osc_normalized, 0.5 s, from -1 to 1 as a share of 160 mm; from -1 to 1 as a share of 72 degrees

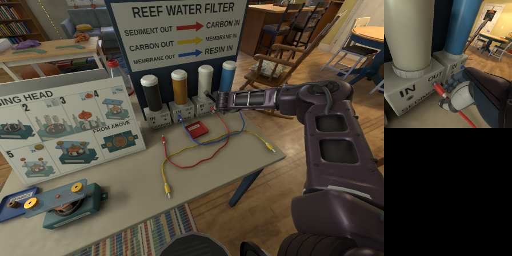R 642 -263 47, 37 26 -89, 56 -83 0, 21, tips 13 23 105, 20 56 106, 5 56 105, -8 33 55, -18 32 49. Base. Camera 132 -24 498, 67 -15 -72, -23 -97 0

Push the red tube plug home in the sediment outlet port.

[-0.002, 0.001, 0.000, 0.000, 0.000, 0.000, 0.80, 0.003, 0.009, 0.001, 0.002, 0.021, -0.003, 0.000, -0.036, 0.001, 0.000, 0.000, 0.000, 0.000, 0.000, 0.000, 0.000, 0.000, 0.000]
